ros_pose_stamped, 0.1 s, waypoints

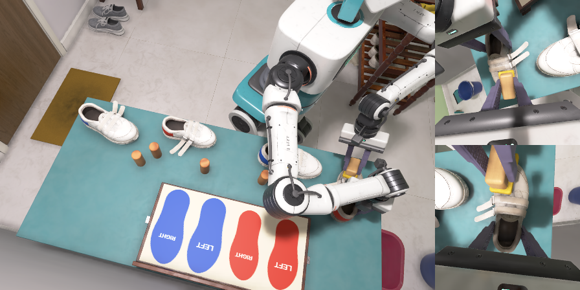R 422 -276 32, 1 -2 -100, 98 18 1, 68. L 370 -162 72, 35 -22 -91, -93 -18 -31, 33. Base. Camera 183 -721 961, -23 34 -91, 78 63 3
right_pose: {position: {x: 0.4225, y: -0.2756, z: 0.0323}, orientation: {x: 0.642, y: 0.767, z: -0.004, w: 0.009}}
right_gripper: {position: 0.0683}
left_pose: {position: {x: 0.3700, y: -0.1621, z: 0.0718}, orientation: {x: -0.738, y: 0.641, z: -0.210, w: 0.030}}
left_gripper: {position: 0.0328}
base: {forward: 0.0000, left: 0.0000, turn_left: 0.000}

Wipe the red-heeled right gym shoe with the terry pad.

right_pose: {position: {x: 0.4203, y: -0.2710, z: 0.0324}, orientation: {x: 0.640, y: 0.768, z: 0.000, w: 0.002}}
right_gripper: {position: 0.0585}
left_pose: {position: {x: 0.3698, y: -0.1527, z: 0.0656}, orientation: {x: -0.738, y: 0.641, z: -0.211, w: 0.026}}
left_gripper: {position: 0.0000}
base: {forward: 0.0000, left: 0.0002, turn_left: 0.000}
